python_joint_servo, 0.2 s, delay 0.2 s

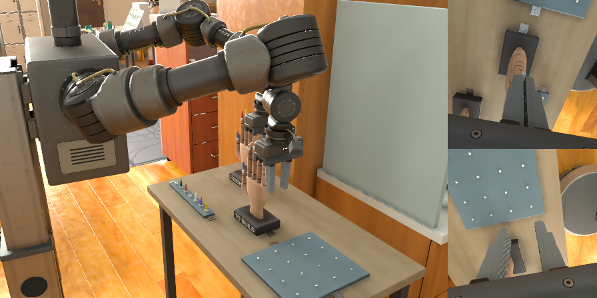R joints 116 37 -121 119 -68 11 71, 465 -270 254, 0 0 -100, -99 -13 0, 30. L joints 109 -17 -116 67 -66 29 94, 531 -86 255, 0 0 -100, -99 -13 0, 1. Torso joints 790. Base. Camera -26 -1089 749, 36 85 -39, 92 -40 -1
right.servo_j([2.020, 0.653, -2.103, 2.083, -1.184, 0.189, 1.238])
right.gripper.move(0.030)
left.servo_j([1.904, -0.304, -2.033, 1.177, -1.160, 0.500, 1.643])
left.gripper.move(0.001)
torso.move(0.790)
base.move(0.000, 0.000, 0.000)

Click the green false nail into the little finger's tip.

right.servo_j([2.018, 0.651, -2.104, 2.076, -1.184, 0.191, 1.233])
left.servo_j([1.886, -0.310, -2.043, 1.159, -1.154, 0.500, 1.632])
left.gripper.move(0.000)
